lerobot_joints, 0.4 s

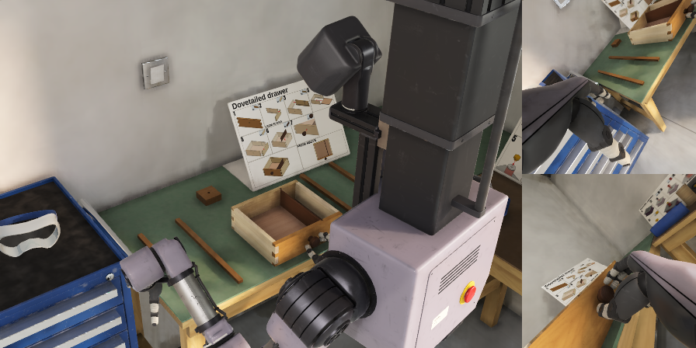R joints -5 3 63 -123 -58 -146, 495 -336 47, 99 -15 0, -15 -96 25, 37, tips 15 21 124, 23 73 126, 5 73 125, -11 41 63, -27 38 57. L joints 21 -1 111 20 -100 -26, 531 206 159, 0 0 -100, -82 57 0, 96, tips 15 12 123, 26 -106 124, 5 -106 126, -16 -107 122, -39 -99 105. Torso joints 455. Base. Camera -457 848 1281, 59 -59 -55, -71 -71 1
{"right_j1.pos": -4.6, "right_j2.pos": 2.6, "right_j3.pos": 63.2, "right_j4.pos": -123.1, "right_j5.pos": -57.6, "right_j6.pos": -145.8, "right_grip.pos": 39, "right_thumb_x.pos": 14.7, "right_thumb_y.pos": 20.8, "right_thumb_z.pos": 124.1, "right_index_x.pos": 22.8, "right_index_y.pos": 73.1, "right_index_z.pos": 125.6, "right_middle_x.pos": 5.0, "right_middle_y.pos": 72.7, "right_middle_z.pos": 125.4, "right_ring_x.pos": -11.5, "right_ring_y.pos": 41.1, "right_ring_z.pos": 62.7, "right_little_x.pos": -27.2, "right_little_y.pos": 38.1, "right_little_z.pos": 56.9, "left_j1.pos": 20.6, "left_j2.pos": -0.9, "left_j3.pos": 111.5, "left_j4.pos": 19.6, "left_j5.pos": -99.7, "left_j6.pos": -26.1, "left_grip.pos": 100, "left_thumb_x.pos": 14.6, "left_thumb_y.pos": 11.7, "left_thumb_z.pos": 123.1, "left_index_x.pos": 25.9, "left_index_y.pos": -105.6, "left_index_z.pos": 124.4, "left_middle_x.pos": 5.0, "left_middle_y.pos": -106.2, "left_middle_z.pos": 125.6, "left_ring_x.pos": -16.1, "left_ring_y.pos": -106.7, "left_ring_z.pos": 121.8, "left_little_x.pos": -39.0, "left_little_y.pos": -98.7, "left_little_z.pos": 104.9, "t1.pos": 454.5, "forward.pos": 0.0, "left.pos": 0.0, "turn_left.pos": 0.0}

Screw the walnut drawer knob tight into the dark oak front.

{"right_j1.pos": 0.5, "right_j2.pos": 9.6, "right_j3.pos": 48.4, "right_j4.pos": -147.1, "right_j5.pos": -73.3, "right_j6.pos": -157.7, "right_grip.pos": 30, "right_thumb_x.pos": 14.7, "right_thumb_y.pos": 24.8, "right_thumb_z.pos": 124.1, "right_index_x.pos": 22.8, "right_index_y.pos": 67.3, "right_index_z.pos": 125.3, "right_middle_x.pos": 5.0, "right_middle_y.pos": 67.4, "right_middle_z.pos": 125.5, "right_ring_x.pos": -11.5, "right_ring_y.pos": 40.5, "right_ring_z.pos": 65.8, "right_little_x.pos": -27.1, "right_little_y.pos": 37.9, "right_little_z.pos": 59.8, "left_j1.pos": 20.6, "left_j2.pos": -0.8, "left_j3.pos": 111.5, "left_j4.pos": 19.7, "left_j5.pos": -99.7, "left_j6.pos": -26.0, "left_grip.pos": 100, "left_thumb_x.pos": 14.7, "left_thumb_y.pos": 11.9, "left_thumb_z.pos": 123.5, "left_index_x.pos": 26.0, "left_index_y.pos": -105.6, "left_index_z.pos": 124.7, "left_middle_x.pos": 5.0, "left_middle_y.pos": -106.5, "left_middle_z.pos": 125.7, "left_ring_x.pos": -16.1, "left_ring_y.pos": -106.7, "left_ring_z.pos": 121.8, "left_little_x.pos": -40.2, "left_little_y.pos": -102.0, "left_little_z.pos": 102.7, "t1.pos": 454.5, "forward.pos": 0.2, "left.pos": 0.0, "turn_left.pos": 0.0}
